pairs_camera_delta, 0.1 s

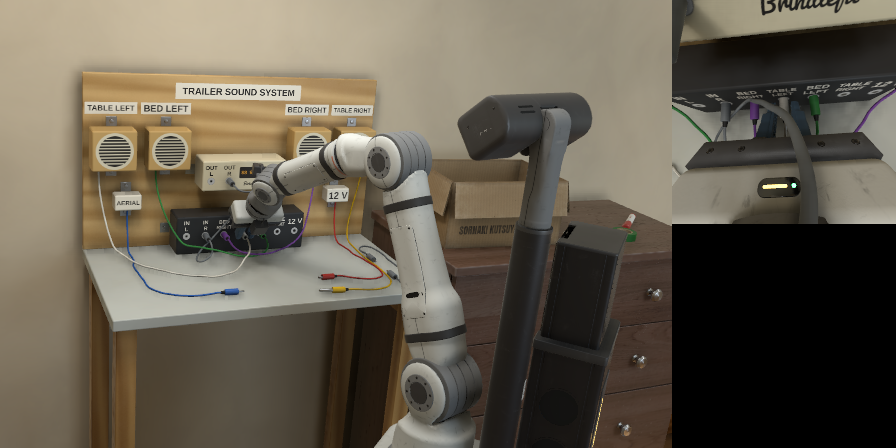R -211 21 1931, -35 46 82, 91 -4 42, 20. Base. Camera 686, 9 -95 -31

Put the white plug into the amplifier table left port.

position x=+0 y=-1 z=-1 rotation rx=+0.1 ry=-0.1 rz=+0.0 grip=+6
